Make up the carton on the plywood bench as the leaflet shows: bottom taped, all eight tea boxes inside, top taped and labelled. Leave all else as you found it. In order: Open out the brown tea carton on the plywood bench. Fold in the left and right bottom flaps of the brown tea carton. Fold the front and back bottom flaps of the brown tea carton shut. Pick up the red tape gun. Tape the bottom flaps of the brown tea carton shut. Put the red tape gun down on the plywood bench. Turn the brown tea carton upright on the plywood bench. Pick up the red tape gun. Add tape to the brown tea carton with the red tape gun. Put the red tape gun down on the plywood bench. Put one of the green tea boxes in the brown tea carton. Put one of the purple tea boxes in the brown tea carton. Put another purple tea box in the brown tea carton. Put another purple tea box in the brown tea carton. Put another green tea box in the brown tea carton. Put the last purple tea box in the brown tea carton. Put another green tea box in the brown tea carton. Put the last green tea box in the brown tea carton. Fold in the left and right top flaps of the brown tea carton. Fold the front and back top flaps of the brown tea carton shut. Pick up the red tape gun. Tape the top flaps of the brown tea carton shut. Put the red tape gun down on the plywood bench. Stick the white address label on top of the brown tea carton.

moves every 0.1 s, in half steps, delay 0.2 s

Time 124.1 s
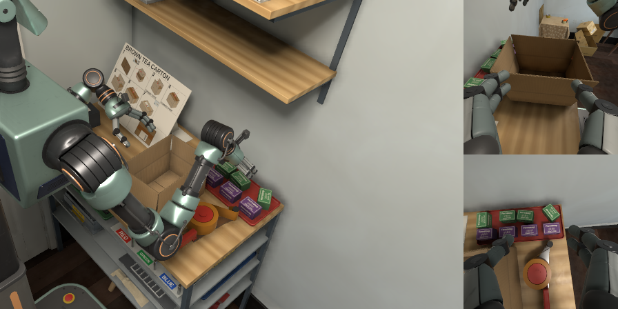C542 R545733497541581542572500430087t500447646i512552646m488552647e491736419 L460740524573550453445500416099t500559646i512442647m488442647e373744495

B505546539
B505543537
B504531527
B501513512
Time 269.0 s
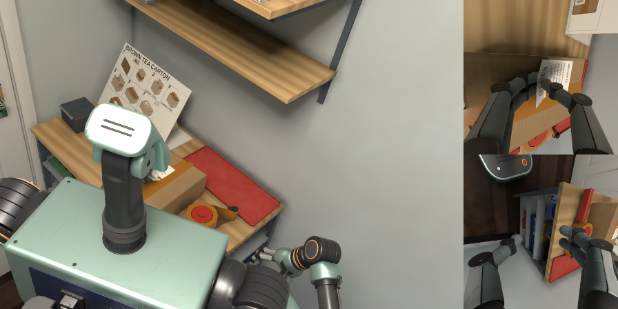C542 R568760418458586527427450546059t500461645i512538647m488538647e593724324 L471764503519583553551445566002t500510644i512491646m488491646e438740399

Li500492501m500490501
Li500494501m500491502
Li500495501m500491502
Li500498501m500491503
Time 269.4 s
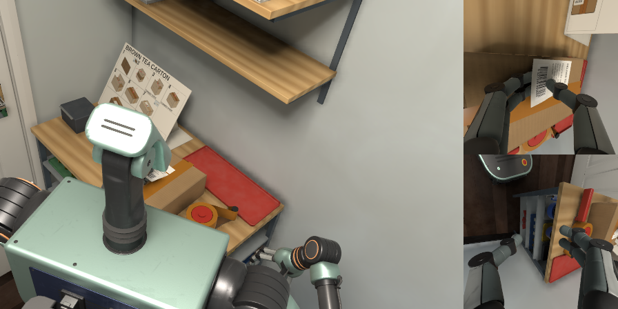C542 R568760418457586527427450546059t500461645i512538647m488538647e593724324 L472764503519582553551445566015t500517645i512483646m488486645e438740400

Li500499501m500491503
Lm500490503
L496502495i500500501
L493498492500500500500m500490504
L490492486504500499500i500501500
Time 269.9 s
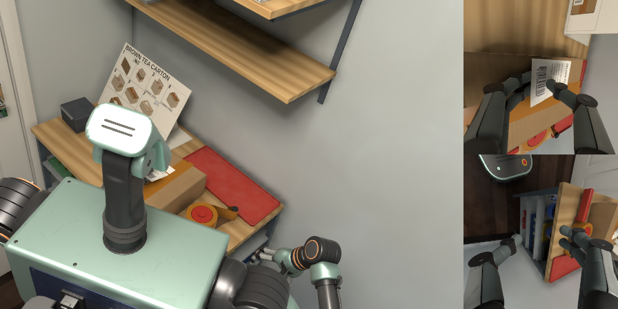C542 R568760418457586527427450546059t500461645i512538647m488538647e593724324 L472764503519582553551445566016t500517645i512482647m488485645e438740400

L478490475507500496500i500502499m500491503
L468490464510500493500
L463488453512500490500m500496501
L463486453510500491500i500501500m500499500
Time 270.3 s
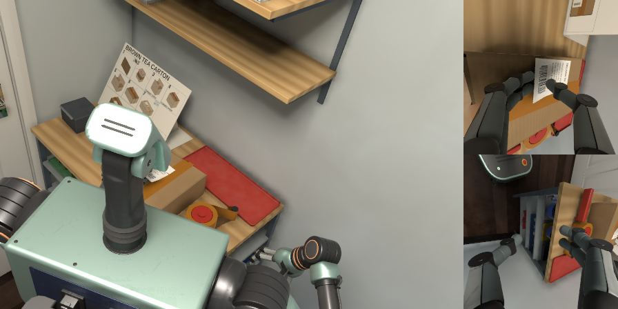C542 R568760418457586527427450546059t500461645i512538647m488538647e593724324 L470762501520581555550443565019t500517645i512482647m488480648e436742397

L476488470506500494500m500505498
Lm500507498
hold
Lm500504499
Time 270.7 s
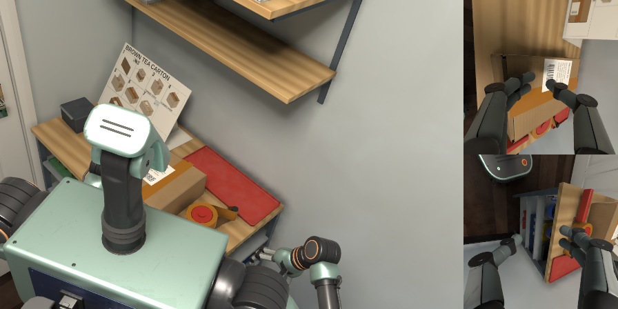C542 R568759417458586527427450546059t500461645i512538647m488538647e593724324 L463760492525576561547436561019t500517645i512484646m488477648e426744387

L499498498
hold
hold
L495498497
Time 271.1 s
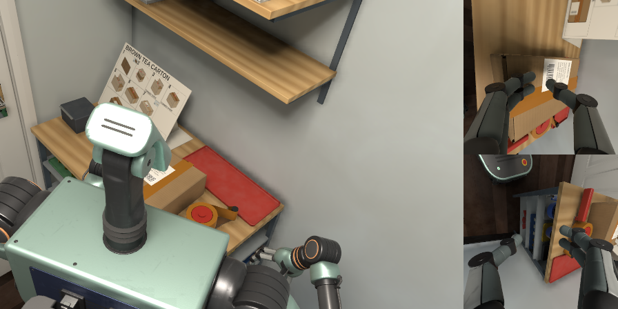C542 R568760418457586527427450546059t500461645i512538647m488538647e593724324 L463760493525575561547436561016t500517645i512484647m488483647e426744387

hold
hold
hold
L513496521500500492500t500499500i500502500m500501500
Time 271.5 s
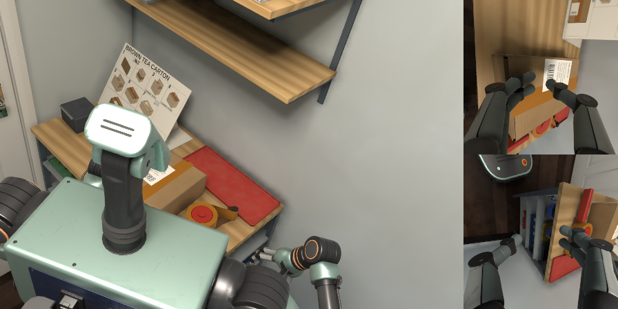C542 R568760417458586527427450546059t500461645i512538647m488538647e593724324 L463760492525575561547436561016t500517645i512484647m488484646e425744386

L527494542499502484500t500492497i500507498m500506498
L535494552498502480500t500497499i500503499m500502499
L533498548497502482500t500491497i500507498m500507498
L524516537498500488500t500504502i500497501m500498501
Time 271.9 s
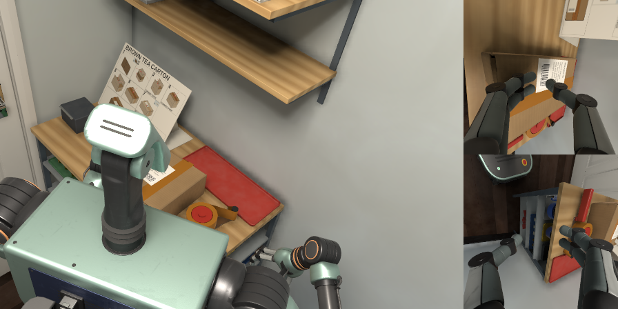C542 R568760417458586527427450546059t500461645i512538647m488538647e593724324 L466759497530574560543433561013t500515645i512486646m488485646e426744391

L512532517501500496500
L506524505
L502506499m500498501
L502488501
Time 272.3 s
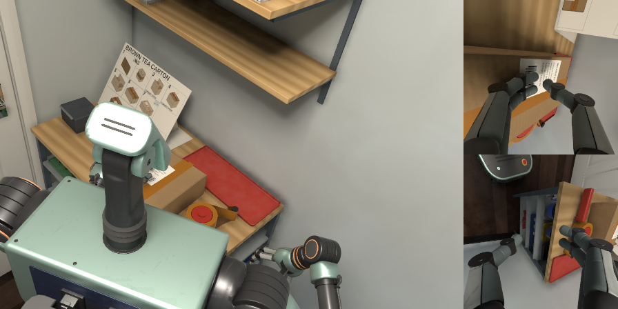C542 R568760418458586527427450546059t500461645i512538647m488538647e593724324 L472762505536572559537431562007t500512644i512489645m488488645e428742397

L507474508i500498501m500497501
L523474528
L533490540m500499500
L523514528
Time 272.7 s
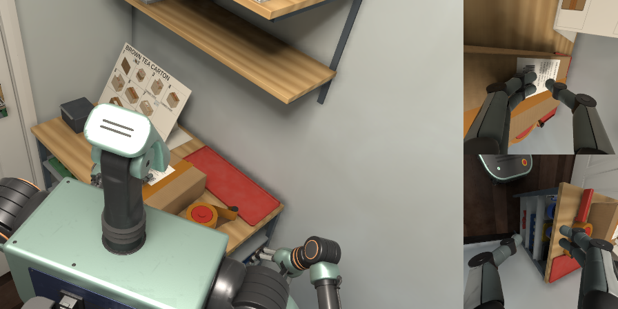C542 R568760418458586527427450546059t500461645i512538647m488538647e593724324 L473761506536572559538431561014t500516645i512485646m488485646e429741399

L510526512m500501500
L501520502
L498504499
L501490502
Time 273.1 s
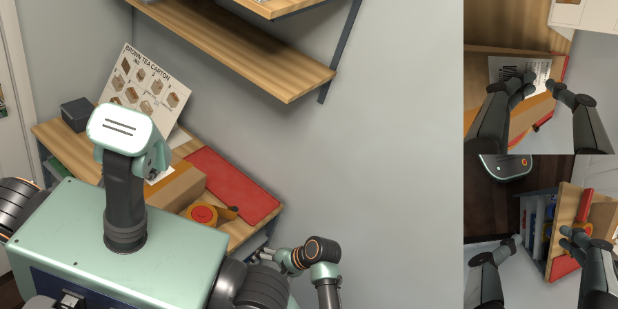C542 R568760418457586527427450546059t500461645i512538647m488538647e593724324 L478762513536572559538431562014t500516645i512485647m488484647e434739404

L507476510i500498500m500498501
L523476528
L534490542m500499500
L526510532
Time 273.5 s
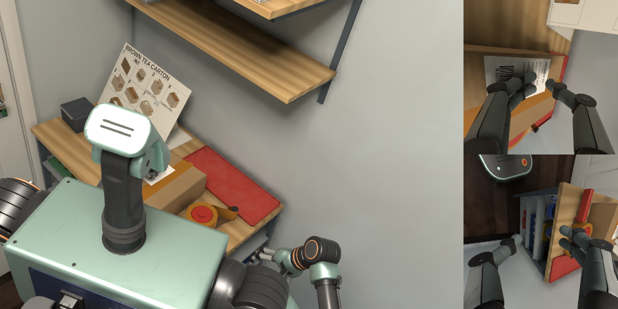C542 R568760418458586527427450546059t500461645i512538647m488538647e593724324 L479761514536572559538431561014t500516645i512485647m488486647e436738405

L510526514
L500520500
L495502497t500504500i500495500m500495500
L490472501501504504500t500513500i500484500m500484500
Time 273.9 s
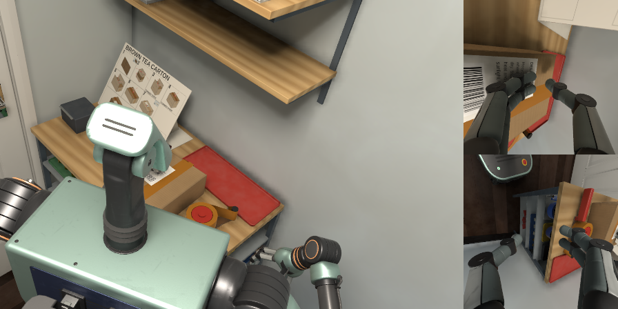C542 R568760418457586527427450546059t500461645i512538647m488538647e593724324 L485763521536572559538431561014t500516645i512485646m488485647e440735411

L483440505504510507500t500515500i500478500m500478500
L472430511508516512500i500485500m500485500
L462438514512520517500i500494500m500495500
L457444517512524519500i500501500
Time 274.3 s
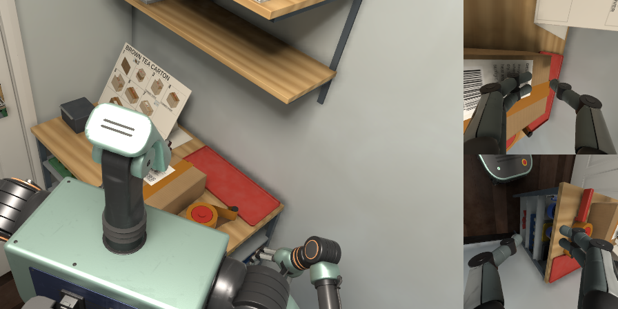C542 R568760418458586527427450546059t500461645i512538647m488538647e593724324 L483757521536572559542431559035t500526646i512474646m488474646e439734413

L455446518512526519500
L455450518512524519500
L459454517512522519500
L474470510508516512500
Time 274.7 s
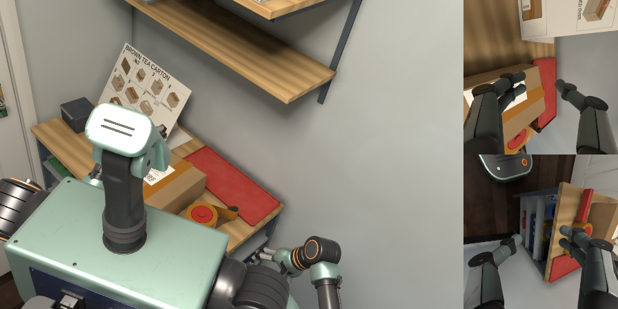C542 R568760418458586527427450546059t500461645i512538647m488538647e593724323 L475745525536572559560433545046t500532645i512469646m488469646e433731419

hold
hold
hold
hold
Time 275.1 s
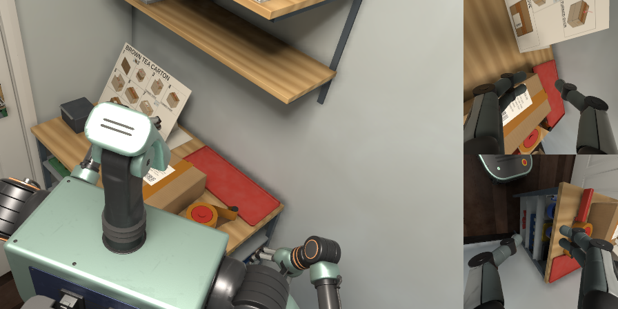C542 R568760418458586527427450546059t500461645i512538647m488538647e593724323 L469739528537572559570437533045t500532645i512469646m488469646e428729423

hold
hold
hold
L499498498
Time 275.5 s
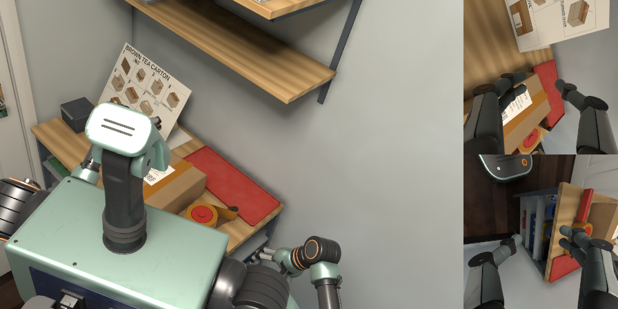C542 R568760418458586527427450546059t500461645i512538647m488538647e593724323 L470739528537572559570437533045t500532645i512469646m488469646e428729423

hold
hold
hold
hold
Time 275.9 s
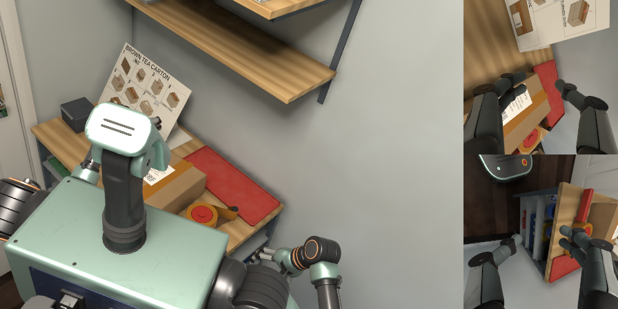C542 R568760418458586527427450546059t500461645i512538647m488538647e593724323 L470739528537572559570437534045t500532645i512469646m488469646e428729423

done
